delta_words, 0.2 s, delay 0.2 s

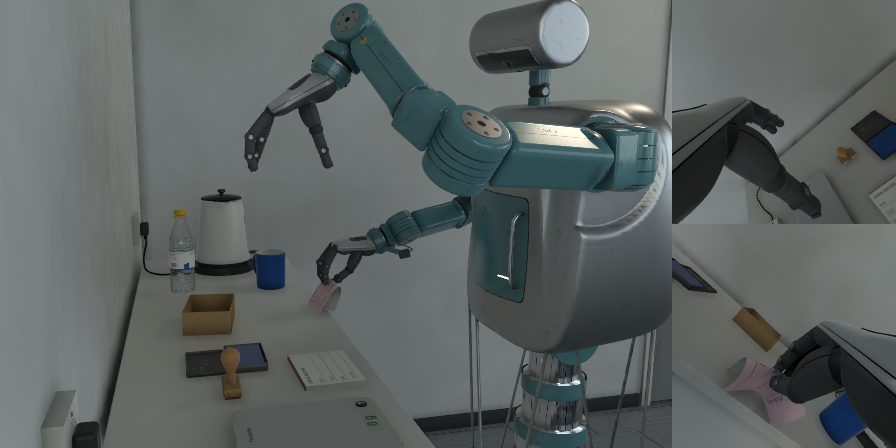R -17 387 1501, -49 87 -12, -84 -50 -20, 0, tips 16 41 123, 21 55 124, 4 56 124. L -71 72 1022, 0 100 0, 97 0 24, 96, tips 15 12 123, 21 -106 124, 4 -106 125. Camera 454, 0 16 99, 100 0 0

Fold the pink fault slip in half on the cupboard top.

R left 61 up 17 near 15 tipnear 1 tipleft 4 open 1t500502499i500498500m500500500 L right 0
